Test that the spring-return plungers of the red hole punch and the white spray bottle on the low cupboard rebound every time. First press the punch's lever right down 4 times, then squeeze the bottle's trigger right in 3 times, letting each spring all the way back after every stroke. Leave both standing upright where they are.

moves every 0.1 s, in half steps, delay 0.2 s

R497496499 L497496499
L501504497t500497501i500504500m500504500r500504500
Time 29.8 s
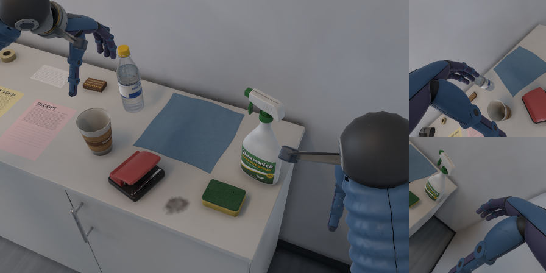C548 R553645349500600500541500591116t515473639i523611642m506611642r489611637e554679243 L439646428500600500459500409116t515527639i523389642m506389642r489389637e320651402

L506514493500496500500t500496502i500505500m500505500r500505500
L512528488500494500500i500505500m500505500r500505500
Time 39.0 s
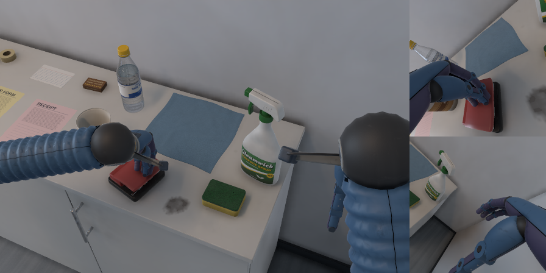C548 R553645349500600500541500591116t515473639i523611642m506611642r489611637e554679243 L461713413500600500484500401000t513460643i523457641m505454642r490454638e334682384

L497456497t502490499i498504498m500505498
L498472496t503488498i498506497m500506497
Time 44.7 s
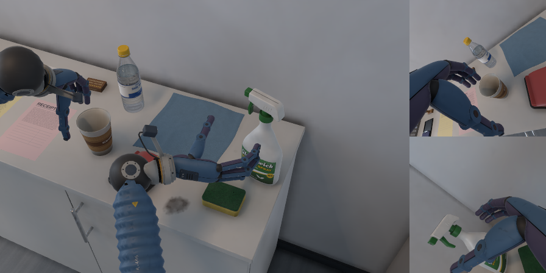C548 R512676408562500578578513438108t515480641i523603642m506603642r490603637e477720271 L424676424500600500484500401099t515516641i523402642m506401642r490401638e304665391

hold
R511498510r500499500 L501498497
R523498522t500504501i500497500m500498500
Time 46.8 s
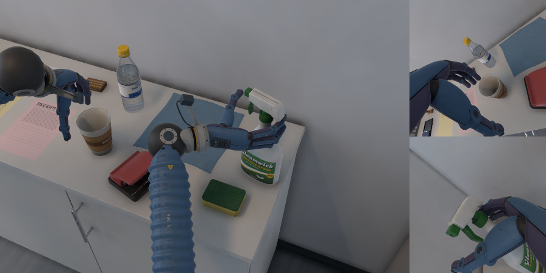C548 R529676430561500579578514440096t515486642i523597642m506596642r490597637e484712288 L424676423500600500484500401099t515516641i523402642m506401642r490401638e304665391

Rt500505499i500490500m500489500r500489500
Rt499505501i500490500m500489500r500489500
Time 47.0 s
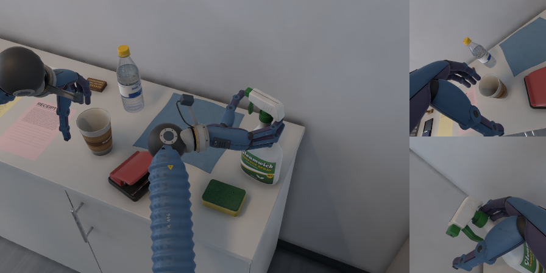C548 R529676430561500579579514440081t515494642i523590642m506590642r490590637e484712288 L424676423500600500484500401099t515516641i523402642m506401642r490401638e304665391

Rt500507498i500490500m500489500r500501500
Rt500508499i500489500m500490500
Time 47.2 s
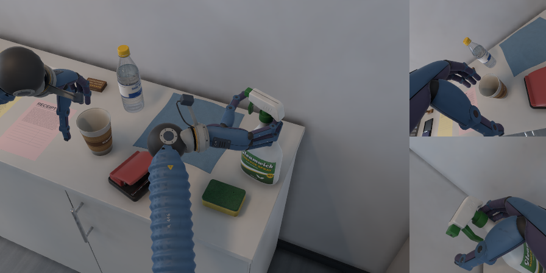C548 R529676430561500579578514440076t515492645i523583642m506583642r490585638e484712288 L424676423500600500484500401099t515516641i523402642m506401642r490401638e304665391

Rt500493499i501500500m500494500
Ri500501500m500495500
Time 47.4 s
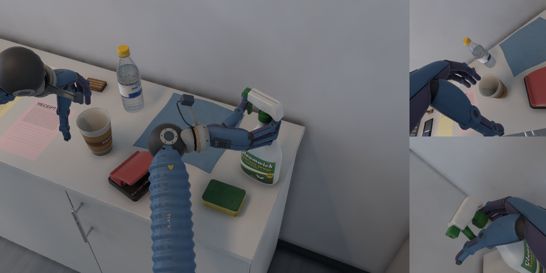C548 R529676430561500579579514440066t515497643i523579642m506577642r490583638e484712288 L424676423500600500484500401099t515516641i523402642m506401642r490401638e304665391

Rt500506501i499497499m500499499r500499500
Rt500521503i499489498m500497498r500498500
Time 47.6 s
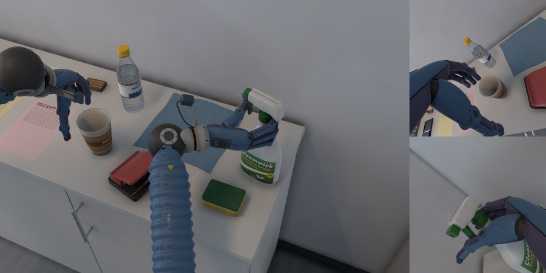C548 R529676430561500579579514440065t515494642i524578643m506571642r490587637e484712288 L424676423500600500484500401099t515516641i523402642m506401642r490401638e304665391

Rt501531504i499484497m500494498r500496500
Rt501529503i499482496m500492498r500496500
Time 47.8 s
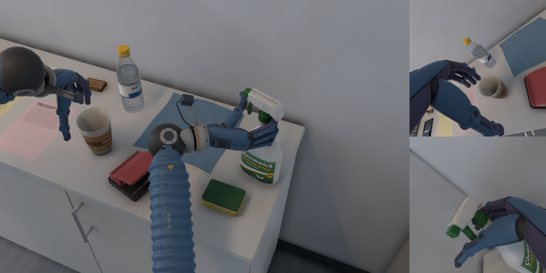C548 R529676430561500579579514440061t515497643i523577642m506570642r490586637e484712288 L424676423500600500484500401099t515516641i523402642m506401642r490401638e304665391

Rt502525502i498479496m500489498r500496499
Rt502521500i498479495m500488497r500496499
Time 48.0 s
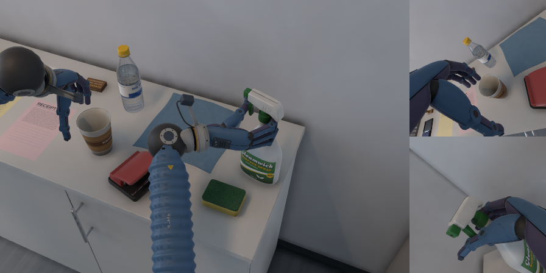C548 R529676430561500579579514440045t514511645i523574641m506567641r490584637e484712288 L424676423500600500484500401099t515516641i523402642m506401642r490401638e304665391

Rt503519500i498479496m500490498r500496500
Rt503520500
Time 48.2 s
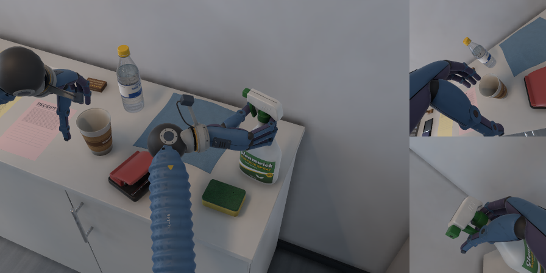C548 R529676430561500579579514440037t513516646i523571641m506564640r490581637e484712288 L424676424500600500484500401099t515516641i523402642m506401642r490401638e304665391

hold
Rt504521500i498480495r500497500
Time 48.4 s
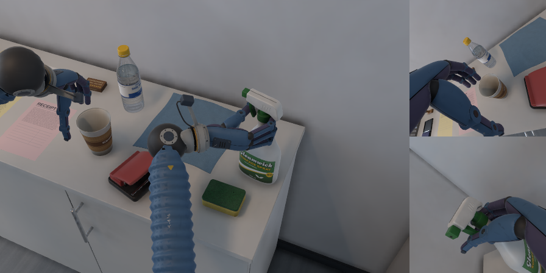C548 R529677430561500579579514440037t513515646i523570641m506563640r490579637e484712288 L424676423500600500484500401099t515516641i523402642m506401642r490401638e304665391

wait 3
R501494497
hold
Rt505520500r500497500
hold
hold
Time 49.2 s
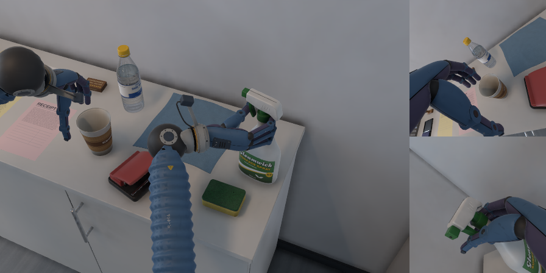C548 R529677430561500579579514440036t513515646i523570641m506562641r490578637e484712288 L424676423500600500484500401099t515516641i523402642m506401642r490401638e304665391

Rt502510500i499490498m500497499r500499500
Rt499500500i500500501m500501500r500501500
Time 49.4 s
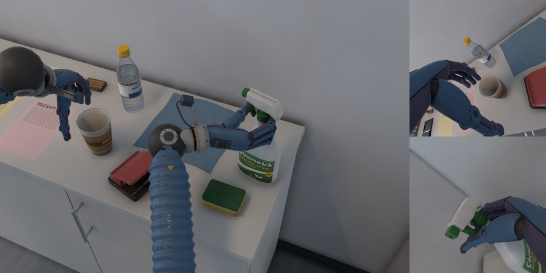C548 R529676430561499579579514440036t514515646i523570641m506562641r490577638e484712288 L424676423500600500484500401099t515516641i523402642m506401642r490401638e304665391

Ri500501500
R501494497t500502501r500502500
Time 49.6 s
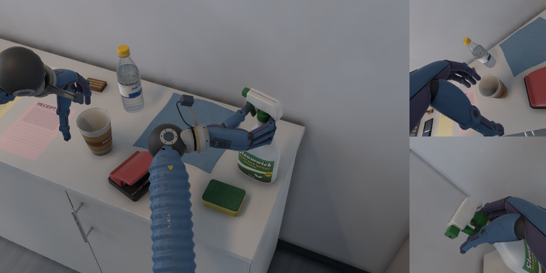C548 R529676430561499579579514440039t514513646i523570642m506562641r490577638e484712288 L424676423500600500484500401099t515516641i523402642m506401642r490401638e304665391

Rt501504500i500498499m500499499
Rm500500499r500501500
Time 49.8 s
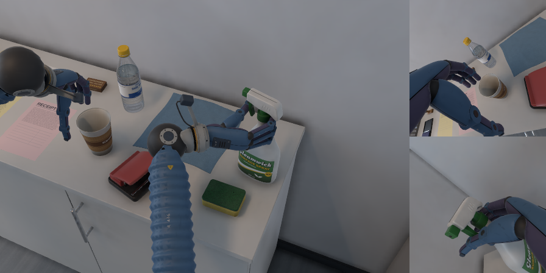C548 R529676430561499579579514440046t513509645i523574643m506565641r490579638e484712288 L424676423500600500484500401099t515516641i523402642m506401642r490401638e304665391

Rt501501500i500501500m500503500r500504500
Rt501496499i500506500m500512500r500508499
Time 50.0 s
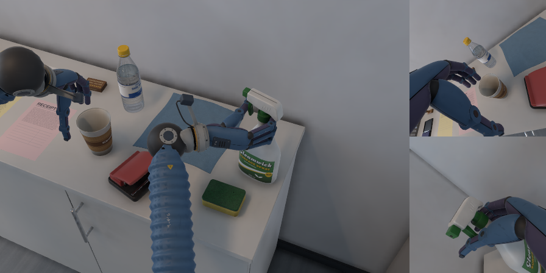C548 R529676430561500579579514440049t513506645i523575642m506566641r490580638e484712288 L424676423500600500484500401099t515516641i523402642m506401642r490401638e304665391

Rt502490498i500509500m500515501r500511499
Rt502488496i499510499m500520500r500512499
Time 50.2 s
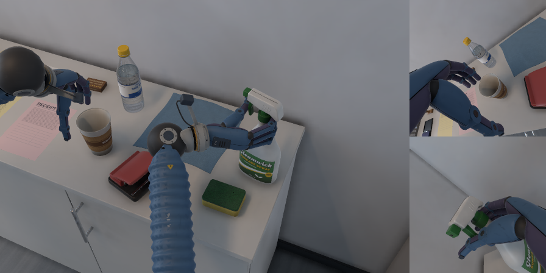C548 R529676430561500579579514440052t513505645i523577642m506568641r490582638e484712288 L424676423500600500484500401099t515516641i523402642m506401642r490401638e304665391

Rt502489497i499507500m500510501r500504500
Rt500497498i500501500m500503500r500498500
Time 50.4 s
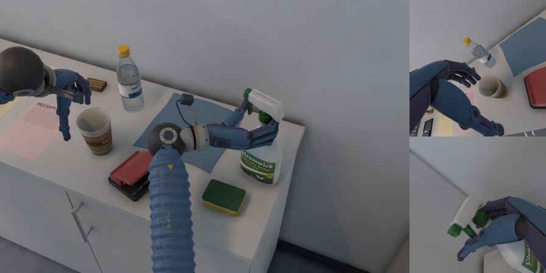C548 R529676430561500579578514440065t514500644i523582642m506578641r490589637e484712288 L424676423500600500484500401099t515516641i523402642m506401642r490401638e304665391

Rt499502500r500496501
Rt499504501r500496500 L501496497
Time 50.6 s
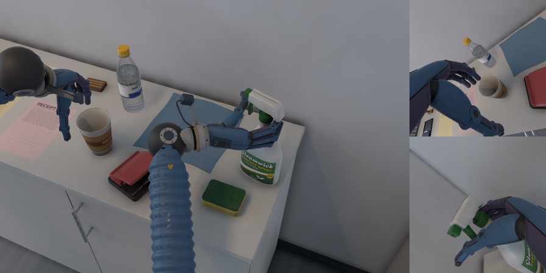C548 R529676430561500579578514440083t516491641i522589642m506588642r490594637e484712288 L424676423500600500484500401099t515516641i523402642m506401642r490401638e304665391

Rt500502500i500499500m500499500r500497500
Rt500502500r500497500
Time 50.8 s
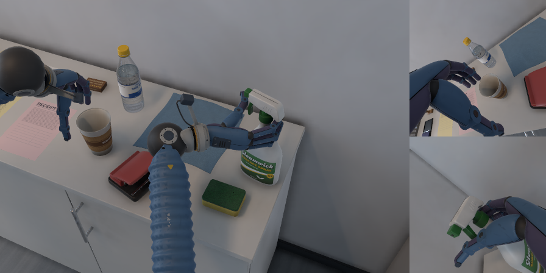C548 R529676430561500579578514440079t515494641i523588642m506587642r490592637e484712288 L424676423500600500484500401099t515516641i523402642m506401642r490401638e304665391

Rt500501500r500498500
hold
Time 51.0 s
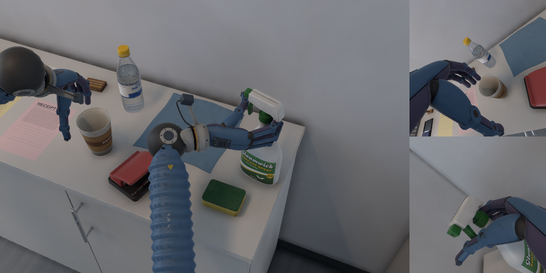C548 R529676430561500579578514440077t515495642i523587642m506587642r490589637e484712288 L424676423500600500484500401099t515516641i523402642m506401642r490401638e304665391

hold
R501498497
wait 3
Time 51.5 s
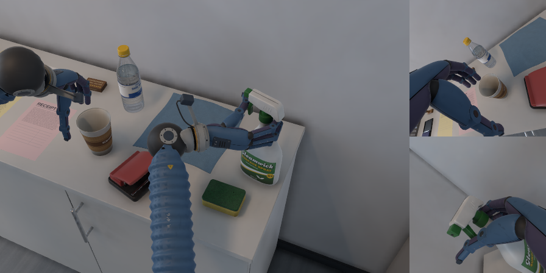C548 R529676430561500579578514440075t515497642i523587642m506586642r490588637e484712288 L424676423500600500484500401099t515516641i523402642m506401642r490401638e304665391

Rt500503500i500496500m500497500r500497500
Rt500507501i500493500m500493500r500493500
Rt500501500i500491500m500490500r500490500
Rt499498499i500490500m500490500r500501500
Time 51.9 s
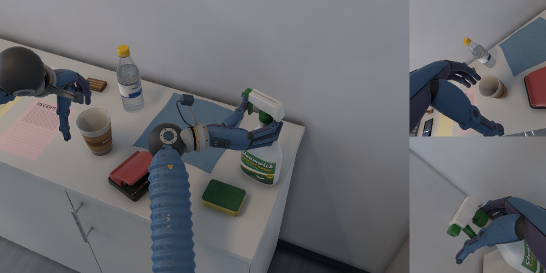C548 R529676430561500579578514440070t515499643i523584642m506585642r490586637e484712288 L424676423500600500484500401099t515516641i523402642m506401642r490401638e304665391

Ri500501500m500490500
Rt500502500i500501500m500501500r500499500
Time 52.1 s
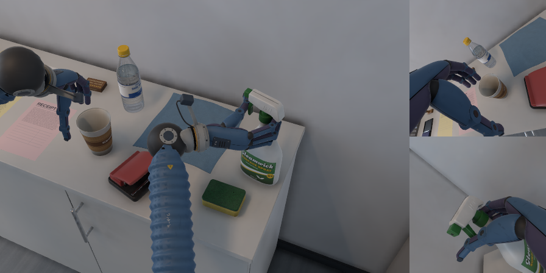C548 R529676430561500579578514440065t515499643i523580642m506578642r490583638e484712288 L424676423500600500484500401099t515516641i523402642m506401642r490401638e304665391

Rt500513502i499494499m500501499r500498500
Rt501523504i499485498m500498499r500497500
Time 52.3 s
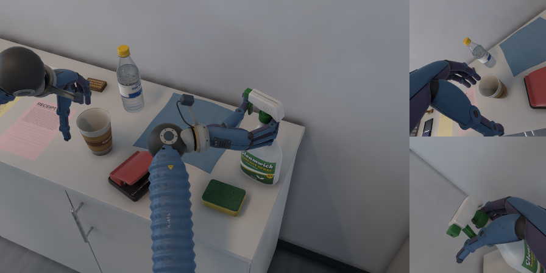C548 R529676430561500579579514440063t515498642i523580642m506572642r490586637e484712288 L424676423500600500484500401099t515516641i523402642m506401642r490401638e304665391

Rt501530503i499481496m500493498r500495499
Rt502524502r500494499
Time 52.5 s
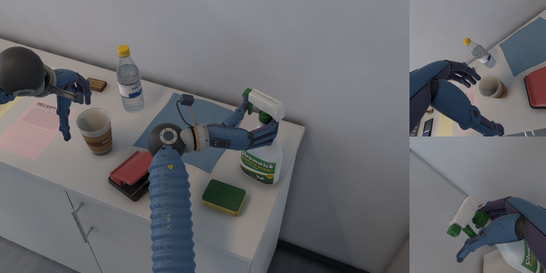C548 R529676430561500579579514440059t515503643i523579642m506574641r490585638e484712288 L424676423500600500484500401099t515516641i523402642m506401642r490401638e304665391

Rt502522500i498479496m500492499r500493499
Rt502521499i498479496m500492499r500493499
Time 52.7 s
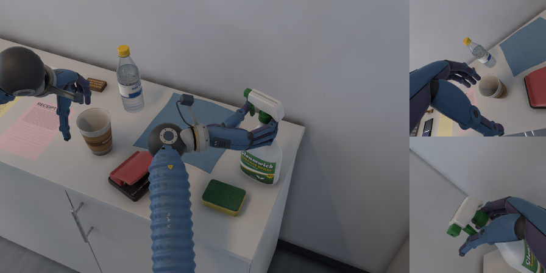C548 R529676430561500579578514440041t514516646i523575641m506569640r490582637e484712288 L424676423500600500484500401099t515516641i523402642m506401642r490401638e304665391

Rr500493499
Rt504522500i498480496r500493499
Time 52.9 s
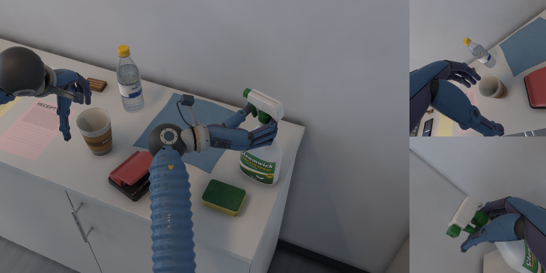C548 R529676430561500579579514440038t513517646i523572641m506566640r490580637e484712288 L424676423500600500484500401099t515516641i523402642m506401642r490401638e304665391

hold
Rt504516500i499485497m500497499r500495500
